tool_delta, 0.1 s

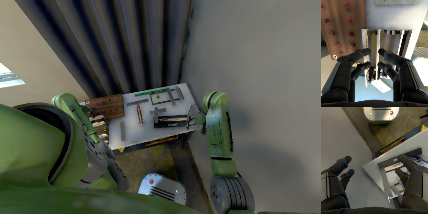R 215 664 293, 0 100 0, -95 0 31, 104, tips 18 -60 147, 18 60 146, -18 60 146, -18 -60 146. L -444 731 380, -3 99 17, 23 17 -96, 16, tips 18 16 146, 18 -16 146, -18 -16 146, -18 16 146. Base. Camera 896, 0 84 54, 100 0 0

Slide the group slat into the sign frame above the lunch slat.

R500500500500500500501t500500500i500500500m500500500r500500500 L483508523501499500501t500499500i500500500m500500500r500500500 B500500500
